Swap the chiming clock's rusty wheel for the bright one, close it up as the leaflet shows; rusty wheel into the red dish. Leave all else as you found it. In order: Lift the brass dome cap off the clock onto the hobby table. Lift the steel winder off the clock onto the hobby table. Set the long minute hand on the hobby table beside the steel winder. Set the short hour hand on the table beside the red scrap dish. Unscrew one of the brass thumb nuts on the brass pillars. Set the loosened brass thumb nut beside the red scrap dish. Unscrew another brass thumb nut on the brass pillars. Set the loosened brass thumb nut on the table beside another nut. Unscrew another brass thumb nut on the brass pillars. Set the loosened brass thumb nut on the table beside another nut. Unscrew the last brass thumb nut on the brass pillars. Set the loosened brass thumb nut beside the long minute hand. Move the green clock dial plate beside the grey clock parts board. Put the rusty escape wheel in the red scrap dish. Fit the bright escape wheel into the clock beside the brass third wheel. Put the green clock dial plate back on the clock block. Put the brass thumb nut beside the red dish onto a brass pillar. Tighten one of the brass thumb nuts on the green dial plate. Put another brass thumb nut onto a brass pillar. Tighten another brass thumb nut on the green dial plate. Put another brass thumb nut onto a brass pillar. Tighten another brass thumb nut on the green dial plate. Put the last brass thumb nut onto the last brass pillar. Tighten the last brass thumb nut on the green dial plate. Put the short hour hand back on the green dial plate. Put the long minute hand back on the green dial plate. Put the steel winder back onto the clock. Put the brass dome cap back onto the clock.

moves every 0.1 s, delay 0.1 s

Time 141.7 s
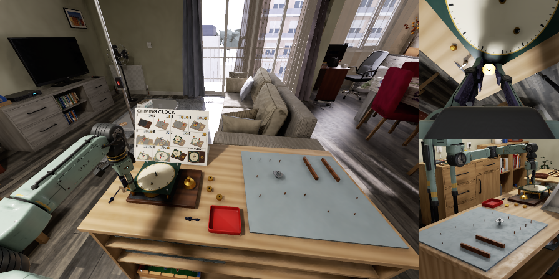C533 R417628359500600500575500434024e408578270

R500500500500439500500
R500500500500438500500e500497499
R500500500500440500500
R500500500500440500500e500497499
R500500500500440500500
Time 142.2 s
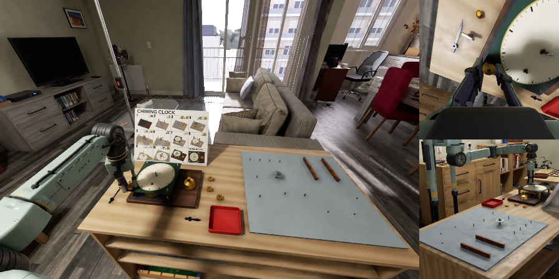C533 R417628359500600500589500545024e408578270

R500500500500438500500e500496499
R501500500500440500500
R500500500500440500500e501494501
R500499500500440499500
R500499500500438500500e500496499
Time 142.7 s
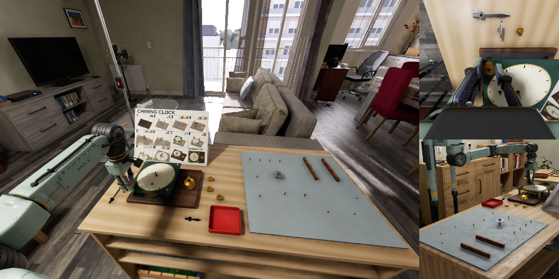C533 R416628359500600500501500600024e408575270

R500499501500439500500e500496499
R500499501500438500500
R500499501500442500514e501495500
R500499501500463500509
R500500500500490500500
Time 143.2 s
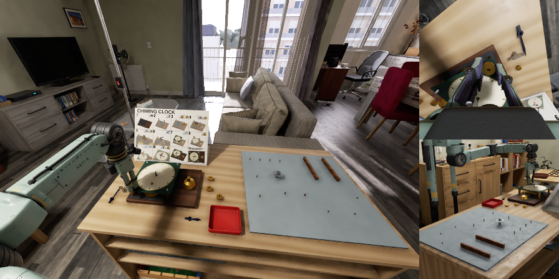C534 R416627359500600500414500551028e408573270

R500500500500521500500
R500500500500546500500e500503501
R501500500500559500500
R500500500500561500500e499504499
R500500500500562500500
